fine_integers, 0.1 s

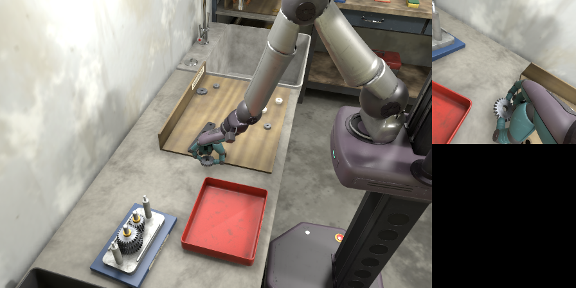R 525 53 894, 2 18 -98, 99 -11 0, 24, tips 17 20 107, 17 73 107, 7 44 65, -10 42 57, -22 41 52. Base. Camera 357 810 1697, 13 -72 -68, -98 -20 1
52539,5290,89362,-22435,-20136,-1951,2379,1671,1994,10651,1682,7299,10722,664,4447,6466,-999,4240,5740,-2199,4101,5218,0,0,0

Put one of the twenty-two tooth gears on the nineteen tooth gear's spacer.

52549,5355,90985,-22435,-20137,-1953,883,1675,2382,10555,1749,6842,10579,664,4514,6383,-1002,4306,5611,-2174,4170,5122,-19,-2,0
